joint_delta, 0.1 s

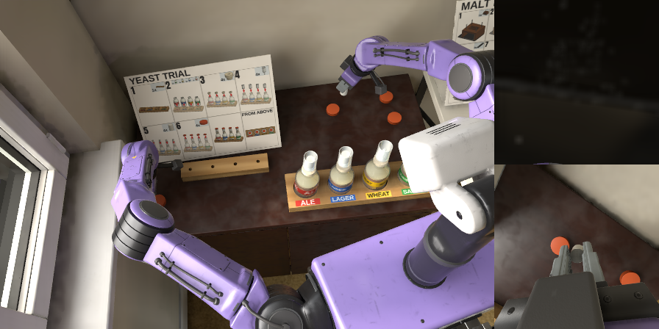R joints 114 8 16 65 -3 -38 -13, 684 -190 98, 31 16 -94, 49 -87 1, 21. L joints 117 40 19 72 -42 -59 101, 574 470 72, 5 17 -98, 96 -26 0, 64. Torso joints 746. Base. Camera -49 258 1193, 47 -6 -88, -33 -94 -11

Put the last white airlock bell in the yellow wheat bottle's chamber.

R590576545637460476363479 L500500500499500500500500
